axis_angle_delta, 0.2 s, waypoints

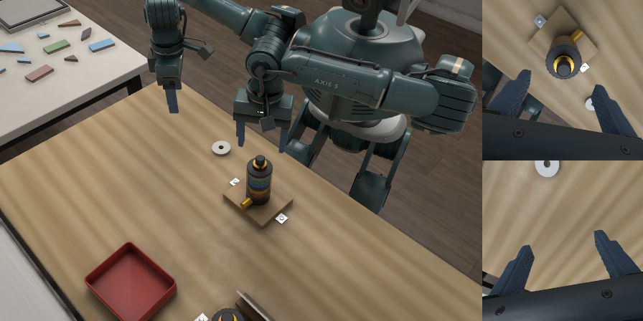R 371 -314 1014, -1 1 -100, 84 54 0, 75. L 395 -68 1014, -1 0 -100, 34 -94 0, 75. Base. Camera 943 215 1639, -57 -35 -74, -53 85 1

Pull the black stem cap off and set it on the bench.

right position: 0.0 0.0 0.0; rotation: 0.00 0.00 -1.00 14.1
left position: -0.7 -1.9 -0.1; rotation: -0.13 -0.02 0.99 2.8
base: -0.1 0.0 0.0
